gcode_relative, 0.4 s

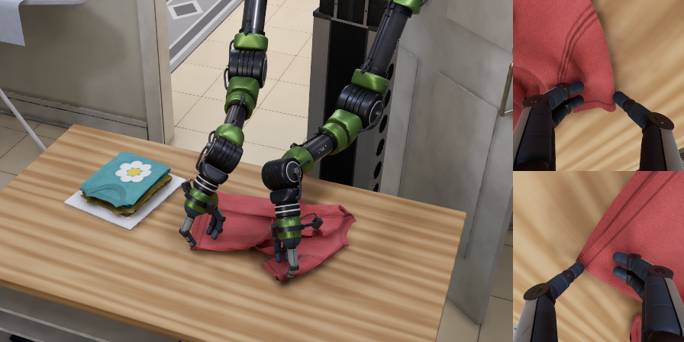R 694 -29 31, 0 0 -100, -94 34 -1, 41, tips 0 -30 145, 12 29 147, -12 29 146. L 674 206 31, 0 -1 -100, 71 71 0, 41, tips 0 30 145, 12 -29 146, -12 -29 146. Base. Camera 1895 840 1293, -70 -41 -58, -52 86 1

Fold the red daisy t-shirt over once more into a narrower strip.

T1 G91 G1 X5.9 Y5.7 Z-11.8 A0.0 B0.0 C0.0 S41.6
T2 G91 G1 X2.1 Y2.3 Z-11.5 A0.0 B0.0 C0.0 S39.4
T2 M100 (thumb) 0.0 -2.1 0.2
T2 M100 (index) 0.0 1.3 0.0
T2 M100 (middle) 0.0 1.8 0.0
